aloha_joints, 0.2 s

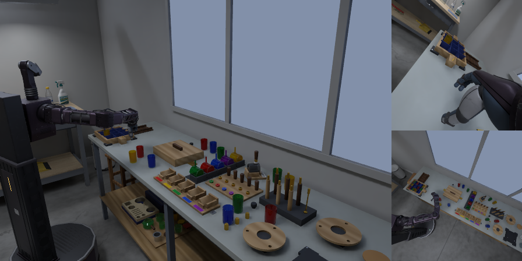R joints 83 76 -92 96 109 -50 -37, 479 -310 122, 0 0 -100, 66 76 0, 58, tips 13 4 105, 20 74 105, 5 75 105, -8 33 56, -18 32 50. Torso joints 642. Base. Camera -758 -1655 732, 79 53 -31, 55 -83 -2
[1.449, 1.321, -1.600, 1.681, 1.901, -0.876, -0.654, 0.73, 0.013, 0.004, 0.105, 0.020, 0.074, 0.105, 0.005, 0.075, 0.105, -0.008, 0.033, 0.056, -0.018, 0.032, 0.050, 0.642, 0.000, 0.000, 0.000]

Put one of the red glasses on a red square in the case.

[1.407, 1.374, -1.555, 1.544, 2.051, -0.981, -0.939, 0.73, 0.013, 0.004, 0.105, 0.020, 0.075, 0.105, 0.005, 0.075, 0.105, -0.008, 0.034, 0.056, -0.017, 0.033, 0.049, 0.642, 0.000, 0.000, 0.000]
